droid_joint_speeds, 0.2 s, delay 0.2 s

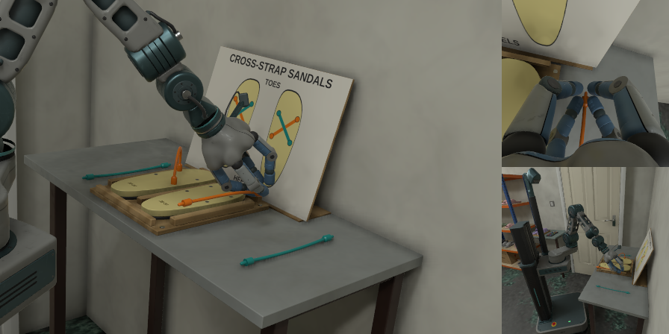R joints -29 83 18 124 -7 -5 102, 524 -303 86, 49 -48 -73, -84 -50 -23, 16, tips 0 -18 158, 18 0 158, 0 17 159, -17 0 159. Torso joints 531. Base. Camera -614 -606 490, 92 26 -30, 30 -95 10

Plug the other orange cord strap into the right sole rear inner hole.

[-0.01, -0.07, -0.18, 0.06, -0.06, 0.34, -1.31, 0.99, 0.000, 0.000, 0.000, 0.000, 0.000, 0.000, 0.000, 0.000, 0.000, 0.000, 0.000, 0.000, 0.000, 0.000, 0.000, 0.00]
